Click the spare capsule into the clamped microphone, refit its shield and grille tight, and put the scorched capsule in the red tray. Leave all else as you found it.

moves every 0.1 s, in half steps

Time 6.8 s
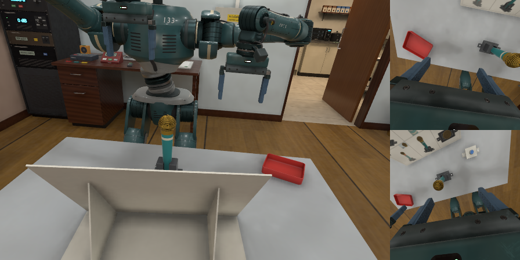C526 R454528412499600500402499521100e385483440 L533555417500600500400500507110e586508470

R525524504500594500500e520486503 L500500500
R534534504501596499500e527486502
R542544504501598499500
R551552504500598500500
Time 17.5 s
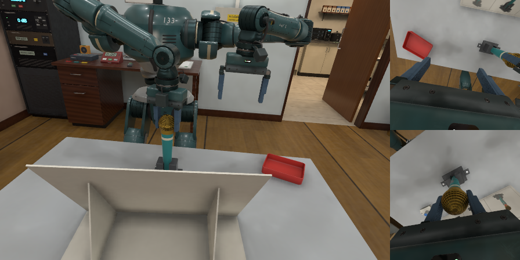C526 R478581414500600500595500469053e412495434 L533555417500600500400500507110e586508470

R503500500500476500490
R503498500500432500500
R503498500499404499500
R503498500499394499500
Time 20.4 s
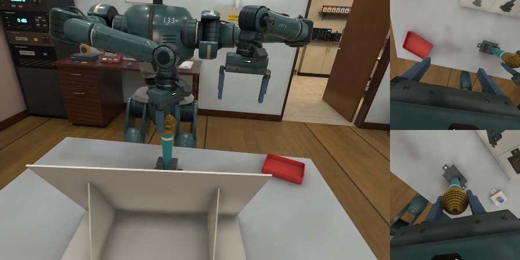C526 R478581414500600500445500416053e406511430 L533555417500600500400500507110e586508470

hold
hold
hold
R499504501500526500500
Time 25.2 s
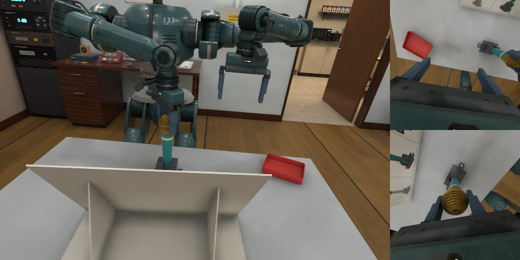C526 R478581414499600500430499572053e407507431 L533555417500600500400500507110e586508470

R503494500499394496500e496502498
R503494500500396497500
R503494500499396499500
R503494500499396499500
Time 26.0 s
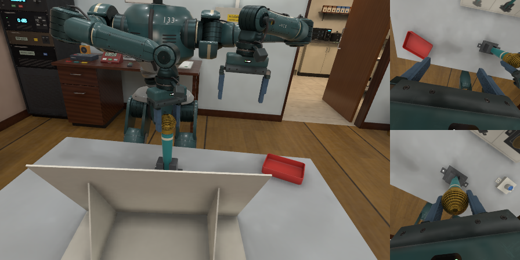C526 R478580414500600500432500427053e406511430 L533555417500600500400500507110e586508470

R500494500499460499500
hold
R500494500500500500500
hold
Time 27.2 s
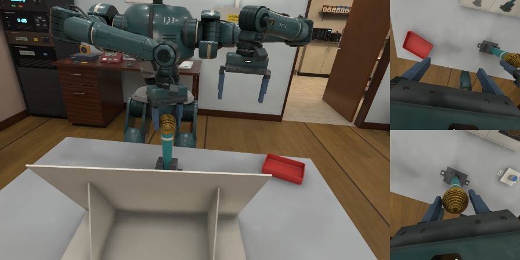C526 R478580414500600500415500448063e406511430 L533555417500600500400500507110e586508470

R500502500501604499500
R501502501501604499500
R500500500500604500500
R499500501501604501500
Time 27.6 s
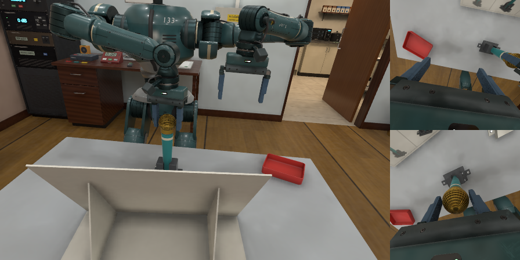C526 R478580414500600500406500535063e406509431 L533555417500600500400500507110e586508470

R500500500503604500500e507486502
R500500500501604499500
R500500500500606500500
R500502500500604500500
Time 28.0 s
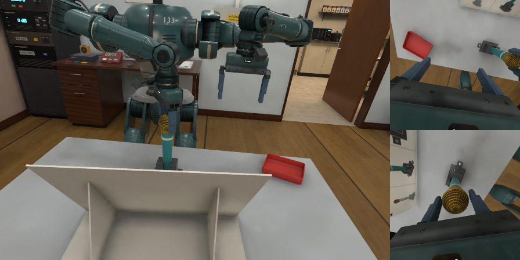C526 R478580414500600500461500592063e407506431 L533555417500600500400500507110e586508470

R501502501500604500500
R501500501500604500500
R500500500500604500500
R500500500501604499500
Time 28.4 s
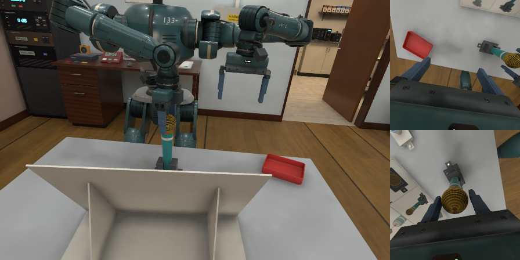C526 R478580414500600500539500592063e408504431 L533555417500600500400500507110e586508470

R500500500503606500500e507482504
R500500500501604501500
R500500500500602500500
R500502500500602500500
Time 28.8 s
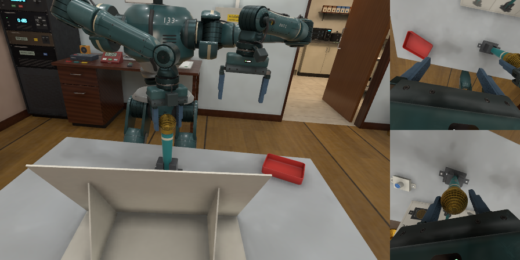C526 R478580414500600500593500536063e409500432 L533555417500600500400500507110e586508470

R500500500500606500500
R501500501503604500500
R500500500501580499500
R499500499500538500500
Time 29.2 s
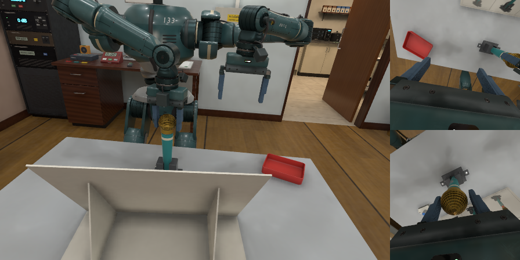C526 R478580414500600500596500470063e411497433 L533555417500600500400500507110e586508470

R500500500
hold
R500500500500498500460
R500500500500500500460
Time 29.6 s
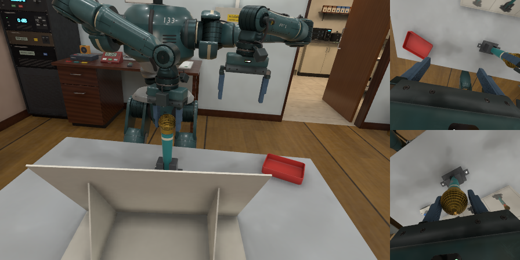C526 R478580414500600500595500469055e411497433 L533555417500600500400500507110e586508470

R500500500500500500460
R503500500500500500490
R503500500500476500490
R503500500499432499490
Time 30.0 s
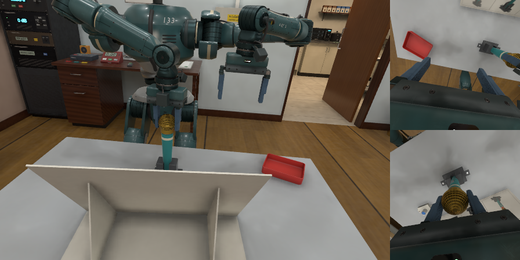C526 R478580414500600500599500483053e411497433 L533555417500600500400500507110e586508470

R503498500499402499500
R503498500499394499500
R503498500499394499500
R503498500499394499500e497510497
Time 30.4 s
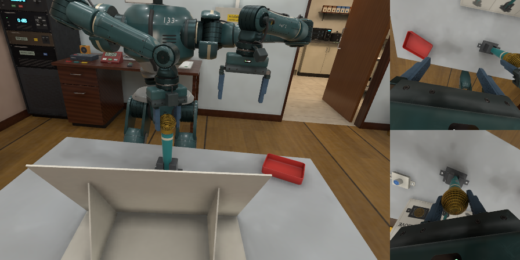C526 R478580414500600500581500559053e409501432 L533555417500600500400500507110e586508470

R503498500499394499500
R503498500499394499500
R503496500500394500500
R503496500500392500500
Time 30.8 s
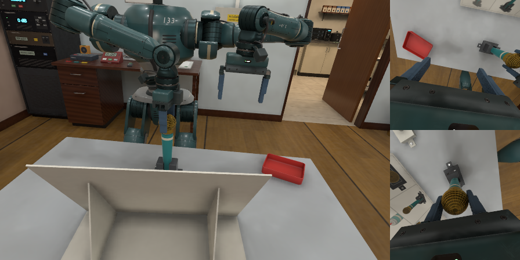C526 R478580414499600500514500599053e408504431 L533555417500600500400500507110e586508470

R503496500499394499500
R503496500499394499500
R503496500499394499500
R503496500499394499500
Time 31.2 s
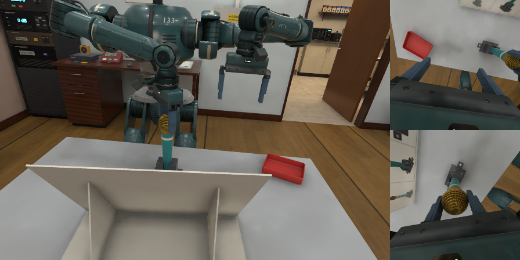C526 R478580414499600500438499578053e407507431 L533555417500600500400500507110e586508470

R503496500499394499500
R503494500499394499500e497500500
R503494500499396499500
R503494500499394499500
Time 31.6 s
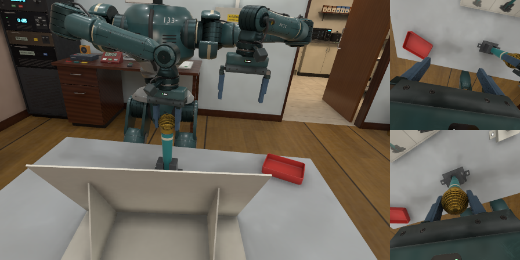C526 R478580414499600500400499509053e407508431 L533555417500600500400500507110e586508470

R503494500500394497500
R501494499500396497500
R501494499500396497500
R501492499500394497500
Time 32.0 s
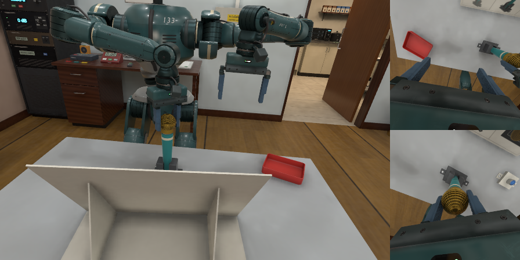C526 R478580414499600500425499434053e406511430 L533555417500600500400500507110e586508470

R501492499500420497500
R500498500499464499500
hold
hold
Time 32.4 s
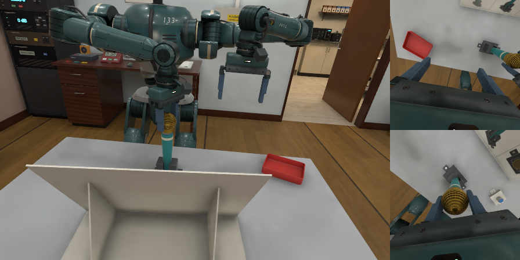C526 R478579414500600500445500416053e405511430 L533555417500600500400500507110e586508470

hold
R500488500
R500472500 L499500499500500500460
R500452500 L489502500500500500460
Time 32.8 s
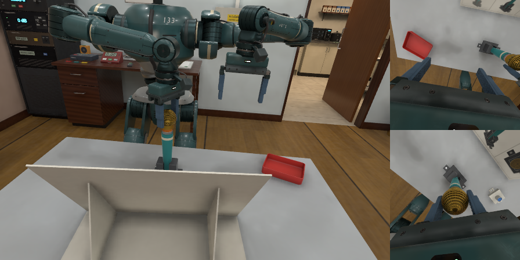C526 R478575414500600499445500417055e405510430 L532555417500600500400500506104e586508470

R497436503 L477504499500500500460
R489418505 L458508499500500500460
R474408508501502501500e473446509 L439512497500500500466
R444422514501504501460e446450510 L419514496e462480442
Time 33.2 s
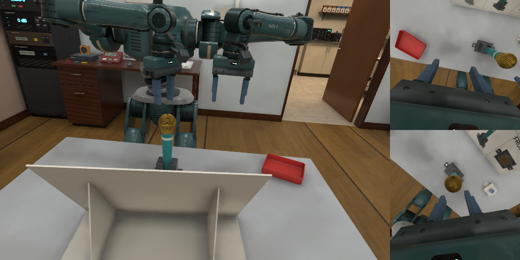C526 R474557416500600500444500417043e402500432 L522557417500600500400500507068e583507464

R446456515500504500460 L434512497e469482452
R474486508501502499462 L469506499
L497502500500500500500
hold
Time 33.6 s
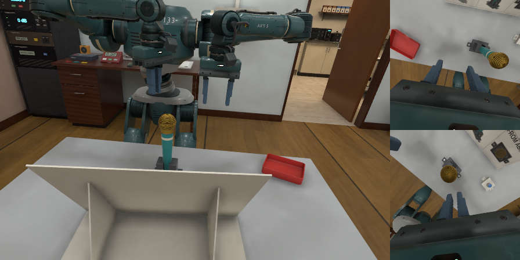C526 R469553417500600500443500418007e394497433 L515559416500600500400500507057e578504457

hold
hold
R507508499500508500540 L508500500
R516518496500518500540 L520500501
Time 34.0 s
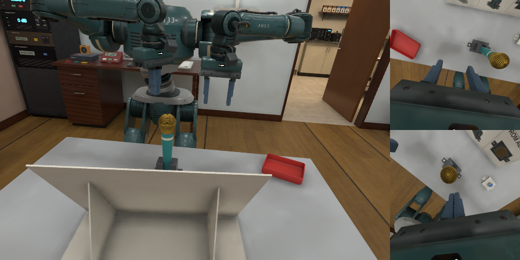C526 R469554417500600500441500419000e395497433 L516559416500600500400500507057e579504458

R524534494500522500540 L531500501
R530544491500522500540 L541500500
R530544491500520500540 L544500500
R526536492500520500540 L537500501
